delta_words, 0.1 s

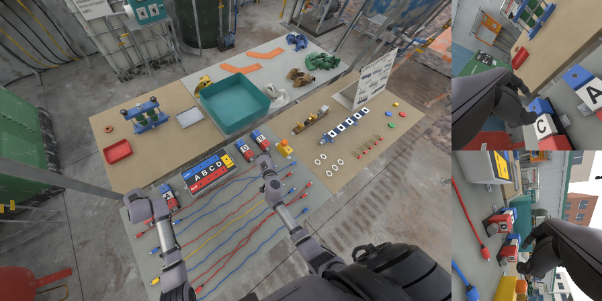R 222 788 344, 45 63 64, -66 -25 71, 17, tips 15 24 124, 22 67 126, 5 44 74, -11 40 66, -27 37 59. L -415 787 115, -25 96 -14, 60 4 -80, 17, tips 15 -24 124, 22 -67 126, 5 -44 74, -11 -40 66, -27 -38 60. Base. Head -24 64. Camera 899, 0 90 45, 100 0 0

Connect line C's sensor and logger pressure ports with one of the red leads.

R left 3 down 17 away 4 tipaway 0 close 5t500501500i500499500m500499500r500500499l500501500 L left 8 down 5 near 41 tipnear 2 ccw 4 tipleft 6 close 5t500499500i500501500m500500501r500499500l500500499 B500500500
